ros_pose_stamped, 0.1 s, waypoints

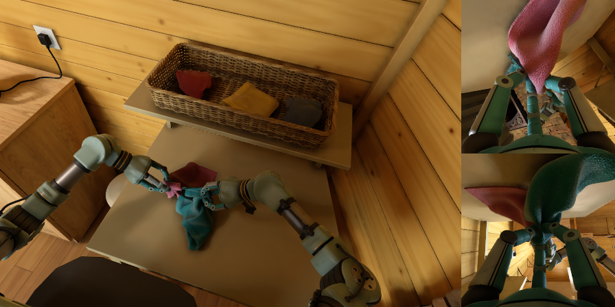R 518 -32 112, 4 74 -67, -82 41 40, 3, tips 0 -6 147, 11 8 147, -5 8 148. L 519 100 98, 11 -80 -59, 99 3 14, 5, tips 0 6 147, 11 -8 147, 2 -12 144. Base. Camera 118 -174 874, 60 13 -79, 29 -95 7
right_pose: {position: {x: 0.5182, y: -0.0320, z: 0.1120}, orientation: {x: -0.417, y: 0.814, z: 0.349, w: 0.203}}
right_gripper: {position: 0.0032}
right_thumb: {thumb_x: 0.0000, thumb_y: -0.0060, thumb_z: 0.1471}
right_index: {index_x: 0.0110, index_y: 0.0076, index_z: 0.1473}
right_middle: {middle_x: -0.0051, middle_y: 0.0078, middle_z: 0.1476}
left_pose: {position: {x: 0.5194, y: 0.1002, z: 0.0977}, orientation: {x: 0.643, y: 0.619, z: -0.265, w: 0.366}}
left_gripper: {position: 0.0051}
left_thumb: {thumb_x: 0.0000, thumb_y: 0.0056, thumb_z: 0.1472}
left_index: {index_x: 0.0110, index_y: -0.0077, index_z: 0.1473}
left_middle: {middle_x: 0.0024, middle_y: -0.0125, middle_z: 0.1436}
base: {forward: 0.0000, left: 0.0000, turn_left: 0.000}

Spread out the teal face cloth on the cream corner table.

right_pose: {position: {x: 0.5159, y: -0.0243, z: 0.1172}, orientation: {x: -0.337, y: 0.839, z: 0.390, w: 0.174}}
right_gripper: {position: 0.0516}
right_thumb: {thumb_x: 0.0000, thumb_y: 0.0292, thumb_z: 0.1188}
right_index: {index_x: -0.0288, index_y: -0.0165, index_z: 0.1058}
right_middle: {middle_x: 0.0340, middle_y: -0.0192, middle_z: 0.1028}
left_pose: {position: {x: 0.5174, y: 0.1101, z: 0.1053}, orientation: {x: 0.645, y: 0.620, z: -0.256, w: 0.366}}
left_gripper: {position: 0.0501}
left_thumb: {thumb_x: 0.0000, thumb_y: -0.0300, thumb_z: 0.1181}
left_index: {index_x: -0.0288, index_y: 0.0169, index_z: 0.1065}
left_middle: {middle_x: 0.0298, middle_y: 0.0176, middle_z: 0.1071}
base: {forward: 0.0002, left: 0.0000, turn_left: 0.000}
